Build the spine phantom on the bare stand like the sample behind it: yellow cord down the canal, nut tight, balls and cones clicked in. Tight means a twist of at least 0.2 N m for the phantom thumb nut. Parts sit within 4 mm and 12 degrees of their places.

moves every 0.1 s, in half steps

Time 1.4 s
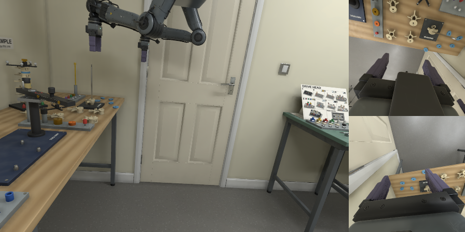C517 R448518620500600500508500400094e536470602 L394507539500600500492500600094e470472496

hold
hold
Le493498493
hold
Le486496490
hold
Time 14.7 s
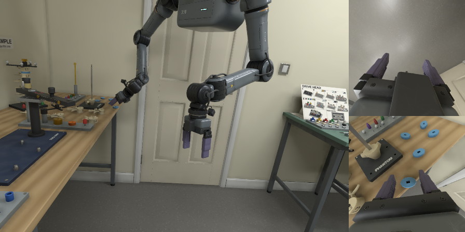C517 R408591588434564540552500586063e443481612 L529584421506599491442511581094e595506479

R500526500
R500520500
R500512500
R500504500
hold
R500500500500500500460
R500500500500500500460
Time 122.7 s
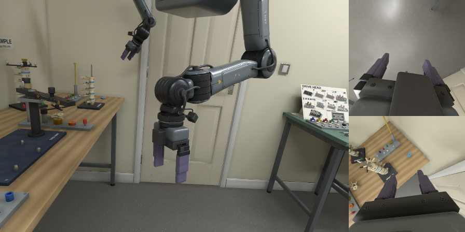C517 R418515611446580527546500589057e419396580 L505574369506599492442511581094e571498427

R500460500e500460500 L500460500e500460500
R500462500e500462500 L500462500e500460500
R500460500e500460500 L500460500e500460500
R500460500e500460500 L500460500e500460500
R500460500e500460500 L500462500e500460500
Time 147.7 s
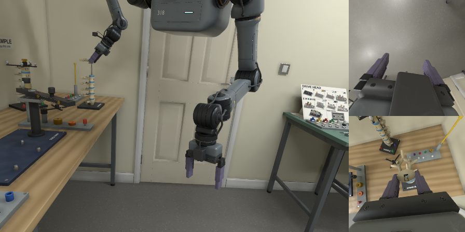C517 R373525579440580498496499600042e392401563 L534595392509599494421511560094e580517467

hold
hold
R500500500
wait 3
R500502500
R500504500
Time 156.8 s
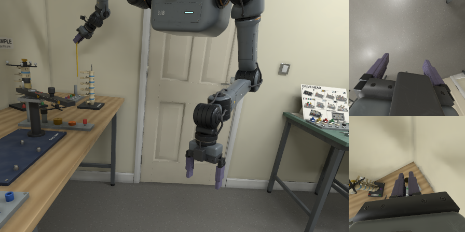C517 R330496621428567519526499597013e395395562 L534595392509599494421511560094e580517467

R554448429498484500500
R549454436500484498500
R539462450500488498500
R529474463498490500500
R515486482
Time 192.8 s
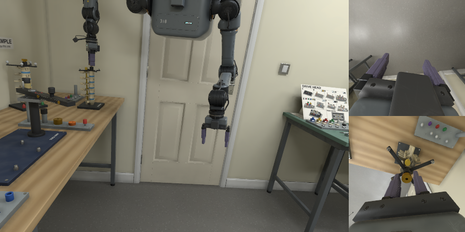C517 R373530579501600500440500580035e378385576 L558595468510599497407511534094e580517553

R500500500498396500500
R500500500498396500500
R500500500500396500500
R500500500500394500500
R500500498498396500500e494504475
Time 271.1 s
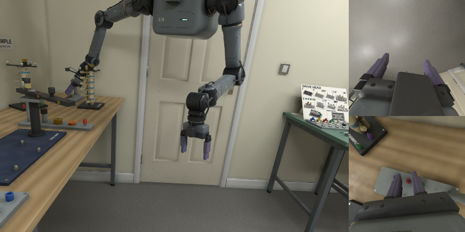C517 R320586601450582472451500587028e383460608 L531595436509599494421511560094e577517511

R500528500
R500522500
R500512500
hold
hold
R500500502500500500472
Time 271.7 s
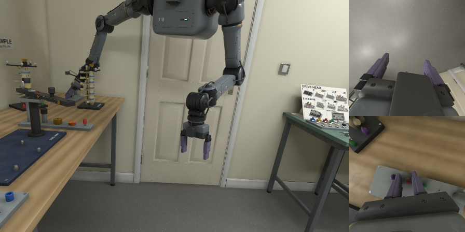C517 R320591601450582472451500587028e384466607 L531595436509599494421511560094e577517511

hold
hold
hold
hold
hold
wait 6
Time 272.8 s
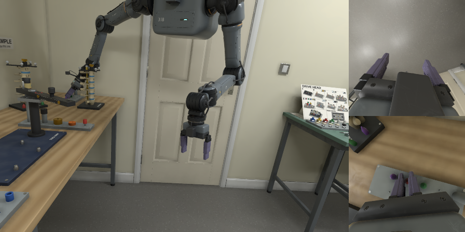C517 R320591601450582472451500587014e384466607 L531595436509599494421511560094e577517511

R504474501500502500500
R515450506
R543442516500506498500
R568442522500510498500
R585450518500512500500
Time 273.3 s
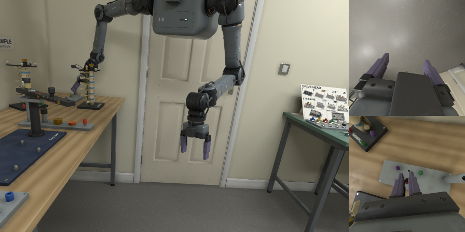C517 R332578605448582475457500590014e381450610 L531595436509599494421511560094e577517511

R595462512500514500500
R600476506498514500500
R603488497498512500500
R605502489500512500500
R602514481500514500500
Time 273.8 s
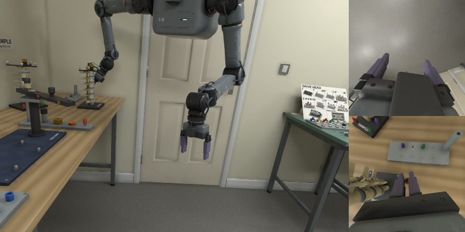C517 R359574604446582482468500595014e381442611 L531595436509599494421511560094e577517511

R599524473498514500500
R596528468498512500500
R591530456500512500500
R581530444500514500500
R562528426500514500500
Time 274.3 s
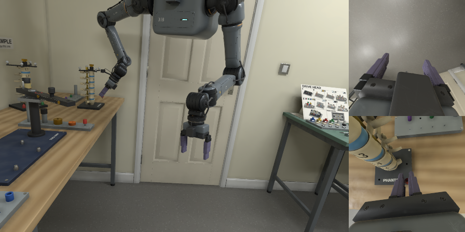C517 R384581592444582489481500598014e385457612 L531595436509599494421511560094e577517511

R544524415500514500500
R521518410500514500500
R503514413500512500500
R491508428500508500500e495522479
R490504449500506500500
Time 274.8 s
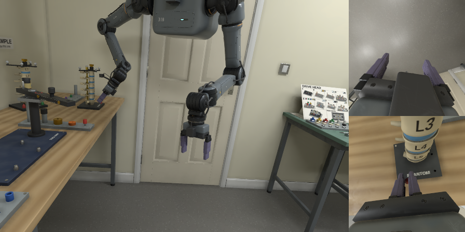C517 R387585570443582495491500600014e387469608 L531595436509599494421511560094e577517511

R494502473
hold
R500500500
hold
hold
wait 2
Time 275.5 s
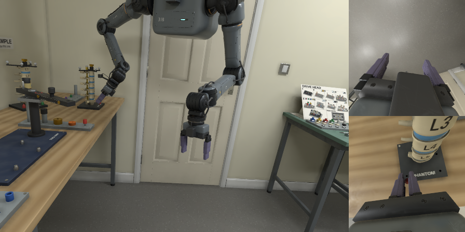C517 R386586568443582495492500600014e386470607 L531595436509599494421511560094e577517511

R489500496
R480502491
R479504493498500500500
R485506496
R494508499500500500500
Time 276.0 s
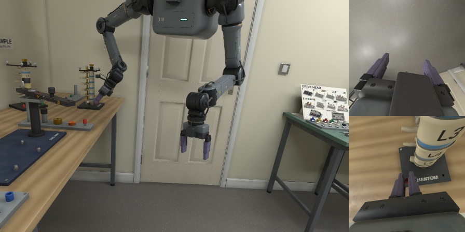C517 R382586567443582495492501600014e385469607 L531595436509599494421511560094e577517511

R498508498
R502506500
hold
R500500500
hold
hold
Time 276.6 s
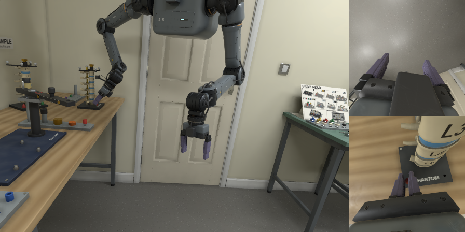C517 R382588567443582495492501600014e386470606 L531595436509599494421511560094e577517511

hold
R500502500
R500504500
R500508500
R500508502
R500506502
hold
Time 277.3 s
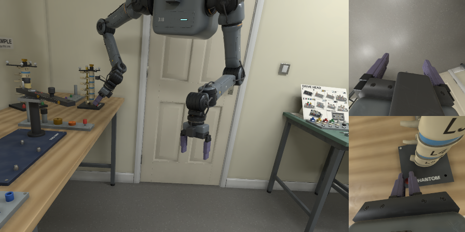C517 R382589567442582495492501600014e386471606 L531595436509599494421511560094e577517511

hold
R500500502
R500496500
hold
R499500496
R500504498
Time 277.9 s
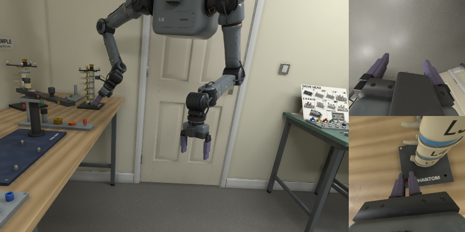C517 R382589566443582495492501600014e386470606 L531595436509599494421511560094e577517511

R500506498
R500506500
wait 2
R500500500
R500496500
R501496504
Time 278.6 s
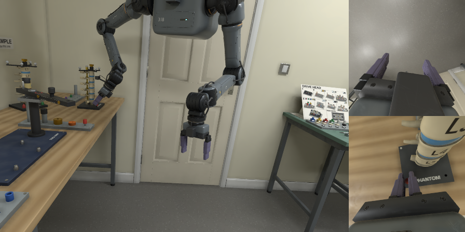C517 R382588566443582495492501600014e386470606 L531595436509599494421511560094e577517511

R499500506
R499504506
R500508502
hold
hold
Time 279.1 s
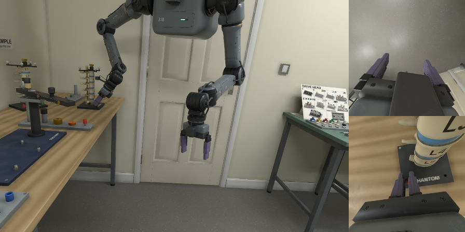C517 R382589567442582495492501600014e386471606 L531595436509599494421511560094e577517511

hold
R500514502
R500526502
R500520502
R500514502
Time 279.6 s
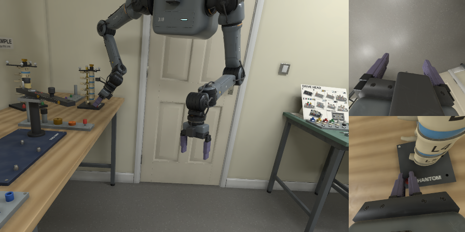C517 R382591567442581495492501600014e387473606 L531595436509599494421511560094e577517511

R500508502
R500502502
R500498502
R500496502
R500494502
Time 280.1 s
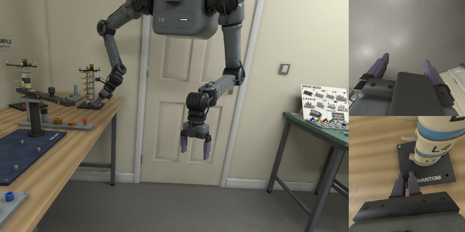C517 R382591567442582495492501600014e387472606 L531595436509599494421511560094e577517511

hold
hold
R500494502500500500511
hold
hold
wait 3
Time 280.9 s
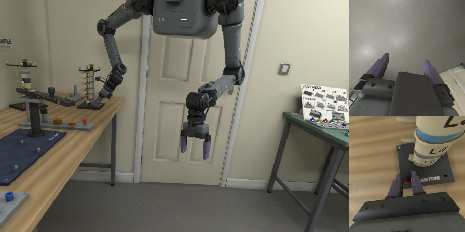C517 R382590567442582495492501600025e386472606 L531595436509599494421511560094e577517511

R510490501
R525470502
R537458517
R544454538500496500500
R533462562500492500503
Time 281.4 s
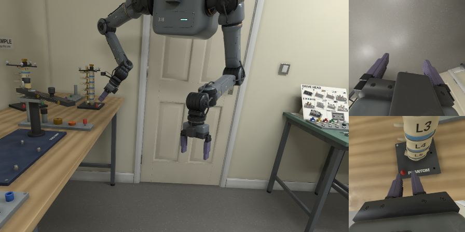C517 R391581573443582494490501600025e387469608 L531595436509599494421511560094e577517511

R513482585500488502500
R483494591500486502500
R458496585500486500500
R436496572500486500500
R422496560500486500500
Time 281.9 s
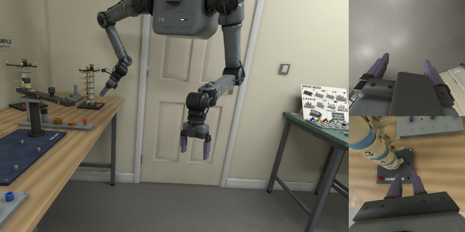C517 R381579595444581486477501597028e385458612 L531595436509599494421511560094e577517511

R414496547500488500500
R409496538502488500500
R405496530502488500500
R403496526500488498500
R403496524500488498500
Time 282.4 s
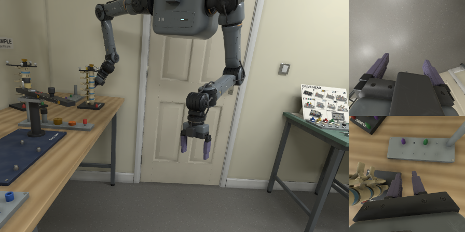C517 R355578604446582480466501594028e382448611 L531595436509599494421511560094e577517511

R402496522500488500500
R404496520502488500500
R402496521502486500500
R406496522500488500500
R414496521500490500500
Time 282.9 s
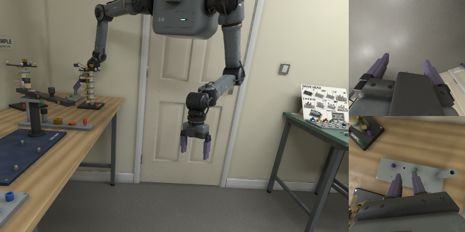C517 R329577610449582474455501589028e382449610 L531595436509599494421511560094e577517511

R429504514500490500500
R451514509
R477518505
hold
hold
